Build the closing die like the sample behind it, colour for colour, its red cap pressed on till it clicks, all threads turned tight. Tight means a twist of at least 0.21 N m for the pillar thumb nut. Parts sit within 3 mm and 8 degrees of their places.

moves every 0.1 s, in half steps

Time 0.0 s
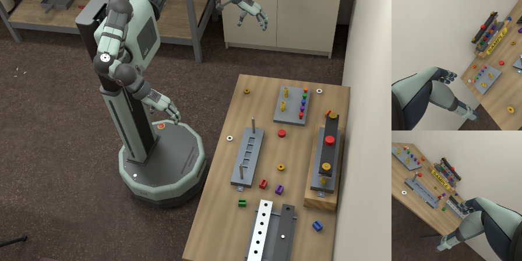C552 R445773480501600500594499465081t513490603i518589604m503590605r489590602e412716547 L524770579499600500406499535080t513510603i518411604m503411605r489410602e457720642

R498498504 L498498504
hold
Li501500500r500509501
Lm501500500r500536496
Li502500500m502500500r502554473
Lr502546457
Lr502523461
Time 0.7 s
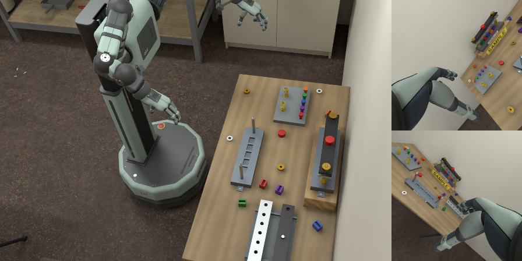C552 R445773480501600500594499465081t513490603i518589604m503590605r489590602e412716547 L524770579499600501406499535080t513510603i519411604m505411605r491462580e457720642

Lr501505479
Lr500501493
Lr500500496
Lr500499496 B502498500
B506492501
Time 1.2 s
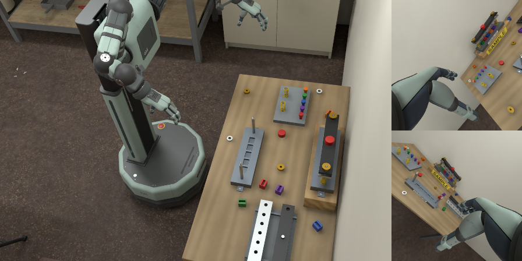C552 R445773480501600500594499465081t513490603i518589604m503590605r489590602e413716547 L524770579499600501406499535080t513511603i520411604m505411605r491467558e457720642

B511485502
B516478503
B522471504
B527464505
B530458506
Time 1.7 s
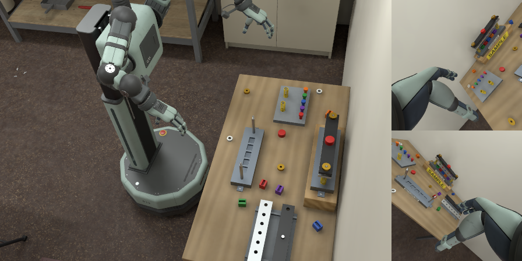C552 R452773465501600500594499466081t513490603i518589604m503590605r489590602e418716531 L529770565499600500406499534080t513511603i520411604m505411605r492466555e462720627

B534454507
B536451507
B539448508
B540447508
B541446508
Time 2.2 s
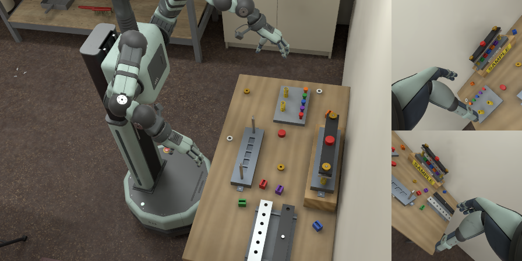C552 R464773437501600500595499469081t513490603i518589604m503590605r489590602e430716499 L538769539499600500405499532080t513511603i520411604m505411605r492466555e471720596

L499500502 B540446507
B539447507
B537450507
B534453507
B531457507
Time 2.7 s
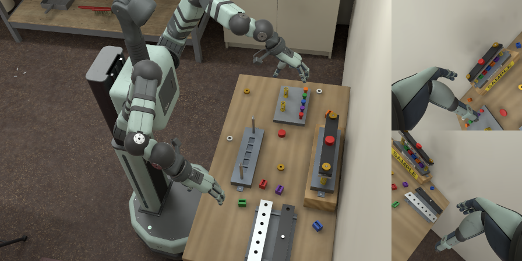C552 R480773401501600501596500471081t513490603i518589604m503590605r489590602e443716467 L552770505499600501404499529080t513511603i520411604m505411605r492466555e481720565

B528463506
B524469504
B518475503
B513482503
R495496506 B508490502
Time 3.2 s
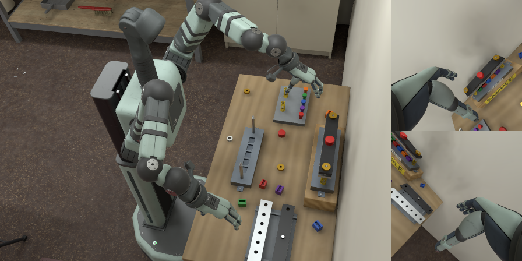C552 R490773384501600501596500473081t513490603i518589604m503590605r489590602e451716449 L560770489499600501404499527080t513511603i520411604m505411605r492466555e487720547

hold
hold
hold
hold
hold
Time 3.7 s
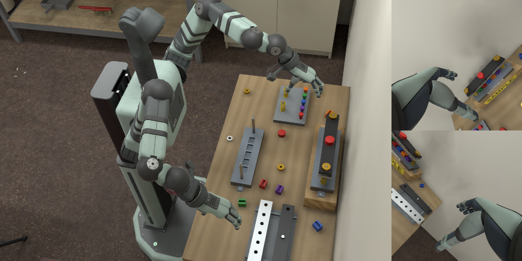C552 R490773384501600500596499473081t513490603i518589604m503590605r489590602e452716448 L559769490499600500404499527080t513511603i520411604m505411605r492466555e488720546

hold
hold
hold
hold
hold
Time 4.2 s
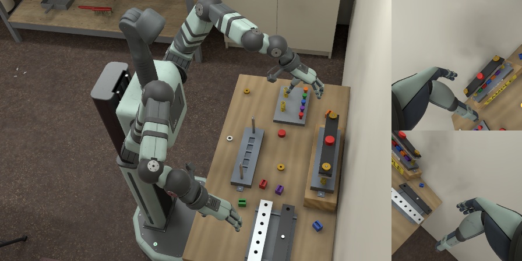C552 R490773383501600500596499473081t513490603i518589604m503590605r489590602e452716447 L560770489499600500404499527080t513511603i520411604m505411605r492466555e488720546

R503504508500492500500 L508516515500504500500t500498501i500505501m500502500
R511512514500484500500 L521536529500508500500t500494501i500509501m500506500
R523524530500476500500 L532556546500510500500t500491501i500511501m500509500
R532536546500468500500e505502496 L539570559500512500500t500490501i500511500m500511500
R540546557500464500500e510506498 L542574562498512499500t500489500i500510500m500511500
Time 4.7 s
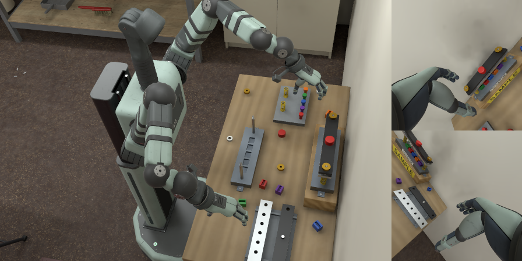C552 R495779389500600501600500491081t513490603i518589604m503590605r489590602e453716446 L566781497499600501406499534069t513502605i520423606m505419605r492466555e494723555

R543552561500464500500 L540576561498510499500t500489500i500511500m500511500
R547558562500466500500e529514501 L539576559500510500500t500489500i500510500m500511500
R549560562500466500500e523512499 L540576557500510500500t500489500i500504500m500511500
R547562562498466499500 L540578557498508499500t500496500i500504500m500505500
R547562562501466498500 L539578559499508497500t500497500m500504500
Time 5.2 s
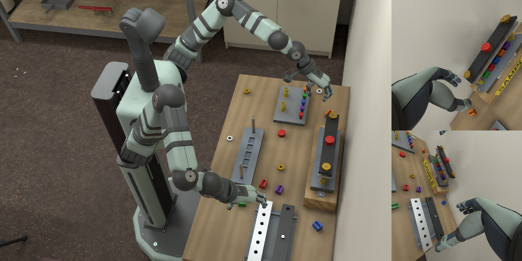C552 R508795406500600500597500524081t513490603i518589604m503590605r489590602e460720447 L578803513499600500410499543040t513487605i520434606m505435605r492466555e504733567

R547562562501466498500e533522488 L539578559501510498500m500501500
R547564561500466500500e533524488 L539580556500510500500t500491499i500505499m500505499r500500499
R546566560500466500500 L536580552500508500500t500498500i500501500m500501500r500500501
R543568556501466498500 L536580552500508500500t500495499i500502499m500503499r500500499
R537568551501466498500 L535584550500510500500t500502500i500498500m500498500r500500501
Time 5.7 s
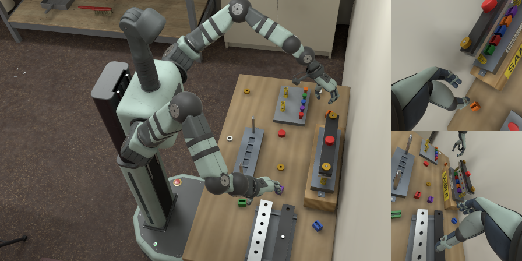C552 R522813422500600500584500555081t513490603i518589604m503590605r489590602e471728445 L590825528499600500414499551032t513483604i520438605m505438605r492466555e513747574

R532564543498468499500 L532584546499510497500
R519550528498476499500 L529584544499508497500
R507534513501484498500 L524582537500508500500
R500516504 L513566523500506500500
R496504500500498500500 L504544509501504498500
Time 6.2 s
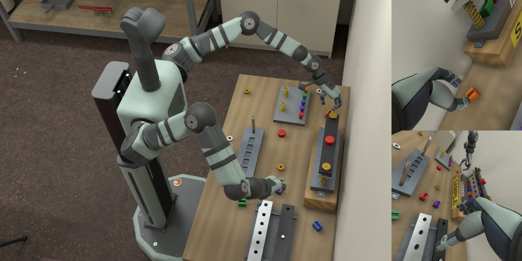C552 R527826429500600500571500570081t513490603i518589604m503590605r489590602e478737442 L598848539499600500418500557035t513484604i520437605m505436605r491466556e520764575

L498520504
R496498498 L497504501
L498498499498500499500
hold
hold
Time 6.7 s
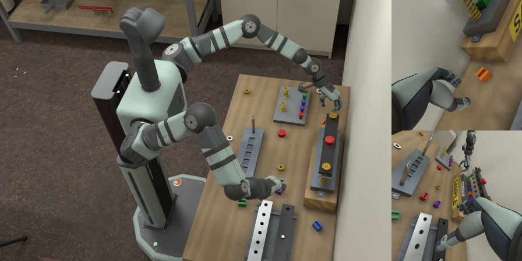C552 R527826429500600500571500570081t513490603i518589604m503590605r489590602e478737442 L598851540500600499419500558035t513484604i520437605m505436605r491466556e520767575

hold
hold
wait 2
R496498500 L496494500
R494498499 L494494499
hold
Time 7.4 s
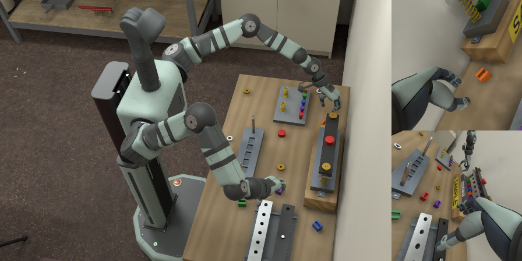C552 R527826429500600500571500570081t513490603i518589604m503590605r489590602e478737442 L597851539500600499419500558035t513484604i520437605m505436605r491466556e520766575

hold
R498498499
L496498498
L489498486
L483498468
L475498453
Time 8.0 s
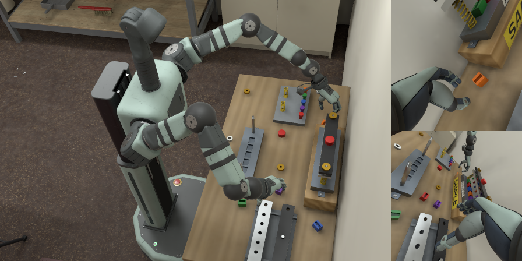C552 R527825429500600500571500570081t513490603i518589604m503590605r489590602e478736442 L595851535500600499419500558035t513484604i520437605m505436605r491466556e520765574

L470498449e502494483
L476498456e503498486
L483498471
L489498486
hold
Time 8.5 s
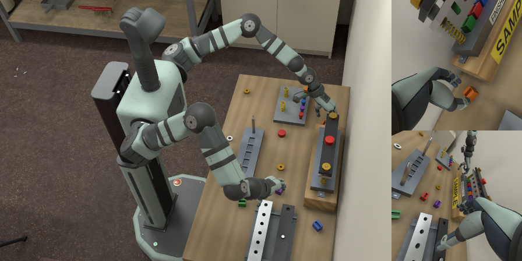C552 R527825429500600500571500570081t513490603i518589604m503590605r489590602e478736442 L591851526500600500419500558035t513484604i520437605m505436605r491466556e520763572

hold
hold
hold
L500520500
L501540498500498500500
L501542498
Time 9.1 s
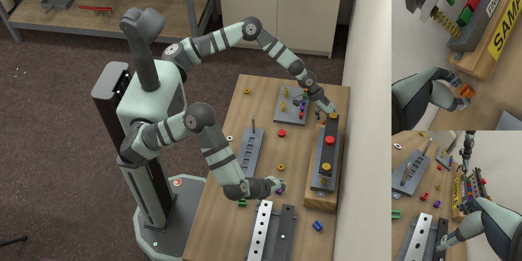C552 R527825429500600500571500570081t513490603i518589604m503590605r489590602e478736442 L591856526500600500418500557035t513484604i520437605m505436605r491466556e521766571

L500532500
L497518501
hold
hold
hold
hold
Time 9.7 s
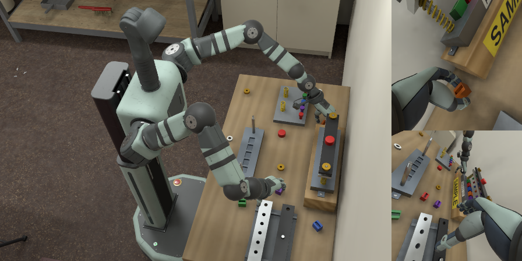C552 R527825429500600500571500570081t513490603i518589604m503590605r489590602e478736442 L592860526500600500418500557035t513484604i520437605m505436605r491466556e522769570

Lt500499500i500501500m500501500
Lt500495500i500504500m500504500
Li500508500m500508500
Li500504500m500504500
Lt500496500i500504500m500504500
Li500503500m500504500
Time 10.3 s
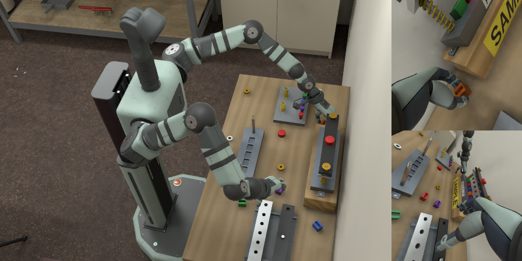C552 R527825429500600500571500570081t513490603i518589604m503590605r489590602e478736442 L592860526500600500418500557024t513479604i520443605m505442605r491466556e522769570

Lt500497500
Lt500499500i501500500m500500501
Lt500494498i500502499m500501499r500500499
Lt501489497i499505499m500504498r500500497
L497494501t501487496i499506498m500506497
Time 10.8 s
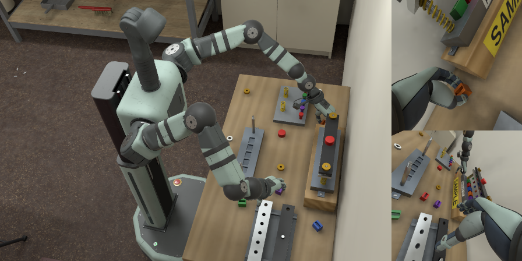C552 R527825429500600500571500570081t513490603i518589604m503590605r489590602e478736442 L592860526500600500418500557019t513476604i520445605m505444605r491466555e522769570

L497474501t501489497
L496448500t501489497i499507498m500506498r500500498
L492422498500496500500r500500498
L486406493502494501500i499506499r500500498
L464410482502494501500
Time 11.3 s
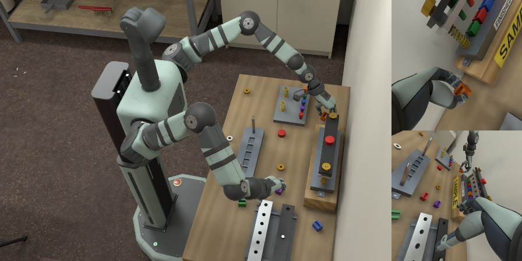C552 R527825429500600500571500570081t513490603i518589604m503590605r489590602e478736442 L590844526500600500417500556017t513476604i520446605m506445604r492466551e519758572

L439426471500492500500r500500498e471442512
L421454461500490500500
L410480456500490500500
L405498453500490500500r500499498
L404508450499492502500
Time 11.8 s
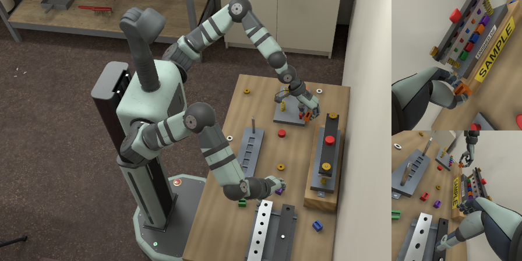C552 R527825429500600500571500570081t513490603i518589604m503590605r489590602e478737442 L569834515501600500412500548017t513476604i520446605m506445604r492466549e512745572

L404514450499492502500
L405518453500492500500
L405520453500492500500r500499499
L405522453499492502500
L405524453499492502500
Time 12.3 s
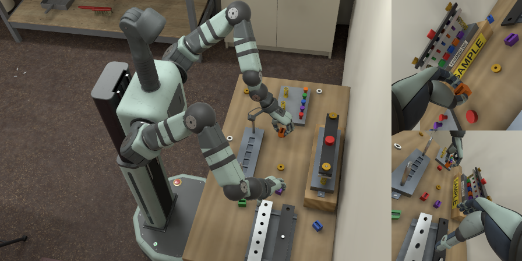C552 R527825429500600500571500570081t513490603i518589604m503590605r489590602e478737442 L543839502500600500409500541017t513476604i520446605m506445604r491465547e511740558

L405524453500492500500
L405526453500490500500
L407526454499490502500
L408526455499490502500e468518391
L413524459499490502500e461522397
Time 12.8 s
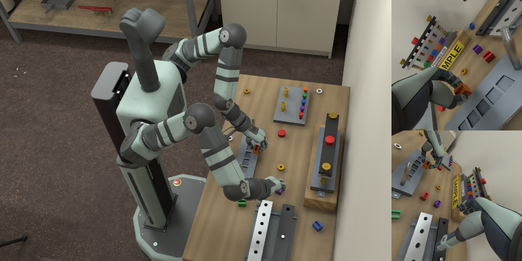C552 R527825428500600500571500570081t513490603i518589604m503590605r489590602e478737442 L518846489500600500406500534017t513476604i520446605m506445604r491464547e504741528

L434518470500490500500e466520422
L457512482500490500500e484522453
L479506493e498516481
hold
hold
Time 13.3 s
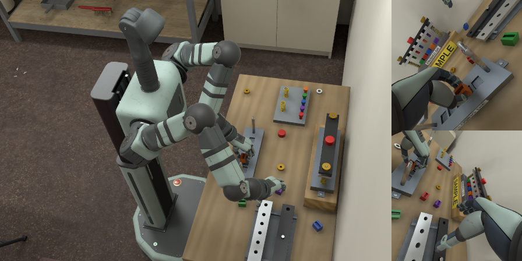C552 R527825428500600500571500570081t513490603i518589604m503590605r489590602e478737442 L508849484500600500404500528017t513476604i520446605m506445604r491464547e499745516

hold
L499498502t500488497m499504499
hold
hold
hold
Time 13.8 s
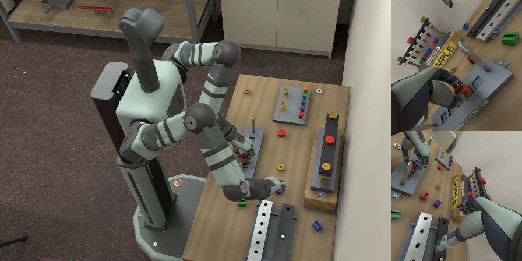C552 R527825428500600500571500570081t513490603i518589604m503590605r489590602e478737442 L508849484500600500404500528017t512475604i520445605m505445605r491464547e499745516

hold
hold
L500500504t501490497
hold
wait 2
L503500504496498503500
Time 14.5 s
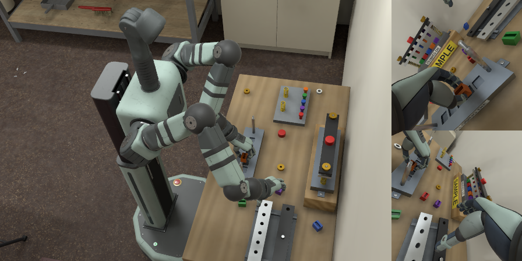C552 R527825428500600500571500570081t513490603i518589604m503590605r489590602e478737442 L509850484500600500404500528018t512475604i520445605m505445605r491464547e500745517

L507502504492496507500
L507504504491494509500
L507504504491496509500
L505506503492498512500
L501508503491498513500
